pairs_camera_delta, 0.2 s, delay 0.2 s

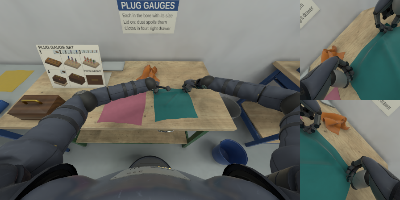R 270 -65 758, -1 57 82, -28 -79 54, 0, tips 16 44 122, 24 58 124, 5 57 124, -10 43 56, -22 42 51. L 43 -56 754, 1 56 83, -27 80 -54, 0, tips 16 -48 120, 23 -56 124, 5 -54 123, -10 -40 62, -21 -39 56. Base. Head 0 54. Camera 1494, 0 -58 -81

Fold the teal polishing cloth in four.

R: position x=+0 y=+1 z=+2 rotation rx=-0.1 ry=+0.0 rz=+0.0 thumb thumb_x=+2 thumb_y=+20 thumb_z=-10 index index_x=-2 index_y=-12 index_z=-4 middle middle_x=+0 middle_y=-12 middle_z=-5 ring ring_x=+0 ring_y=+0 ring_z=+0 little little_x=+0 little_y=+0 little_z=+0 | L: position x=+0 y=+0 z=+1 rotation rx=-0.1 ry=+0.0 rz=+0.0 thumb thumb_x=+0 thumb_y=+4 thumb_z=+4 index index_x=+1 index_y=+5 index_z=+1 middle middle_x=+1 middle_y=+3 middle_z=+2 ring ring_x=-1 ring_y=+0 ring_z=+5 little little_x=-1 little_y=+0 little_z=+3 | base forward=+0 left=+0 turn_left=+0.0
